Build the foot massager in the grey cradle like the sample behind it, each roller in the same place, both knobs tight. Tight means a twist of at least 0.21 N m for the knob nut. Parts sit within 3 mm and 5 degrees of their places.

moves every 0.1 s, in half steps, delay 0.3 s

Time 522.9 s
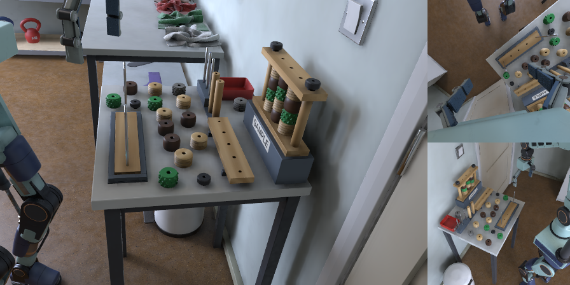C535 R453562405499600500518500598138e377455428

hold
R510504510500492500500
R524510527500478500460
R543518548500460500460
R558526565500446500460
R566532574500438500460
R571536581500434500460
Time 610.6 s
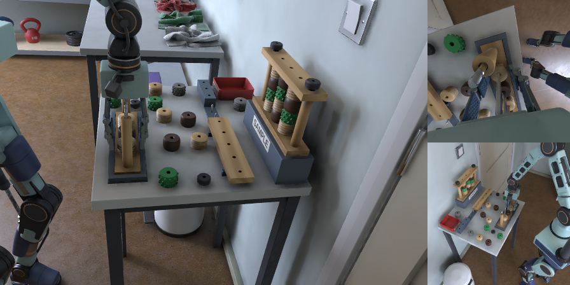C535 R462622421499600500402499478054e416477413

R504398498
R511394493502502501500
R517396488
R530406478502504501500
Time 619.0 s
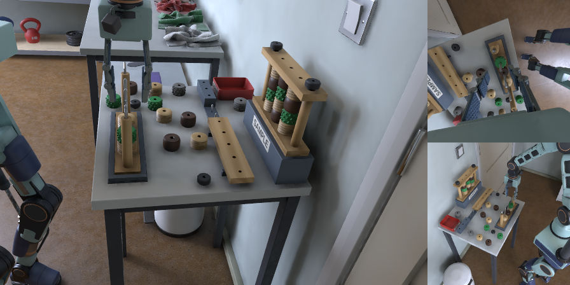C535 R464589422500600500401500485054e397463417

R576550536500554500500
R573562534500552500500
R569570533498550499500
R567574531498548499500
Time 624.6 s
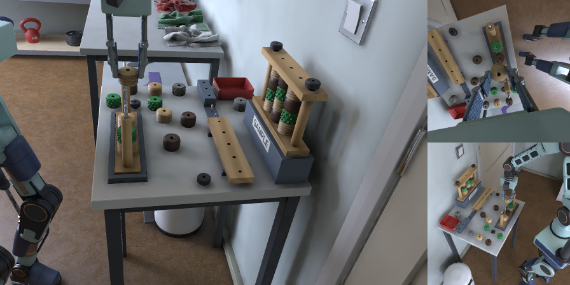C535 R460584435500600500402500479041e392460422

R500542500
R500560500
R500582500
R500594500
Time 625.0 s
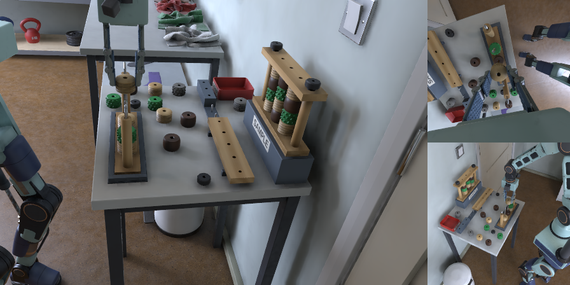C535 R459588434499600500402499479041e394461421

R500582500
R499558502498500499512
R499530502
R500508500
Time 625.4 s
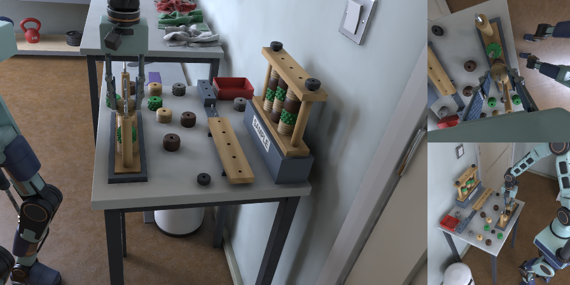C535 R459606434499600500402499479041e406468419

hold
hold
hold
hold
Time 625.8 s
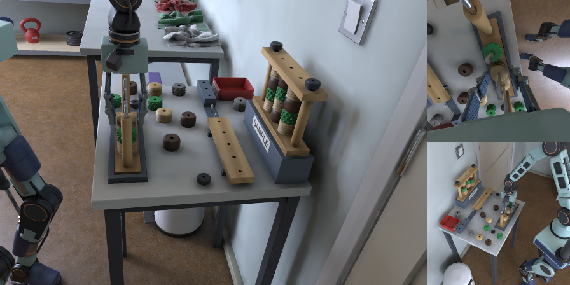C535 R459614434499600500402499479053e411472419

R500474500
R500444500
R503418500
R507404501
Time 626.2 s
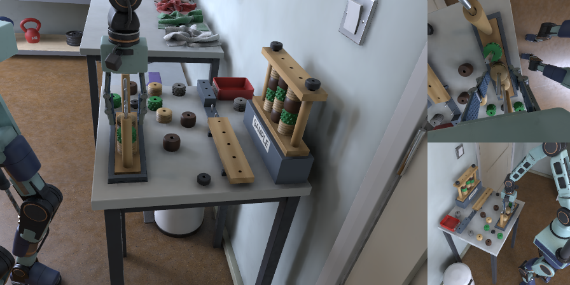C535 R459614434499600500402499479054e411472419

R516410503
R526422503
R542450503
R554480503
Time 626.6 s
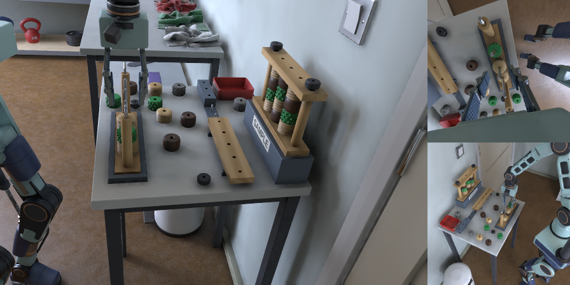C535 R460598434500600500402500479054e400464420

R569518504
R579542504
R573566505
R559582504
